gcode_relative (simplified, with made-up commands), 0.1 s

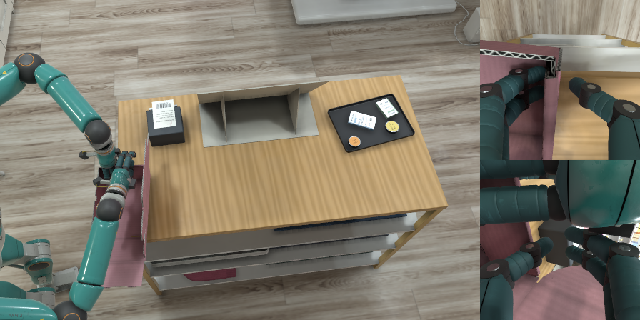R 554 139 926, 31 86 -40, 10 39 92, 12, tips 0 -16 145, 12 13 146, -12 13 146. L 487 153 853, -3 -3 -100, 19 98 -4, 24, tips 0 18 145, 12 -22 147, -12 -23 147. Base. Camera 697 -610 2203, 14 45 -88, 96 -27 1

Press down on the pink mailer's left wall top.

T1 G91 G1 X-0.4 Y-0.5 Z4.3 A0.0 B0.0 C0.0 S45.8
T2 G91 G1 X0.0 Y0.0 Z0.8 A3.2 B-0.6 C0.0 S17.3
T2 M100 (thumb) 0.0 -2.2 0.0
T2 M100 (middle) 0.0 -1.7 0.1
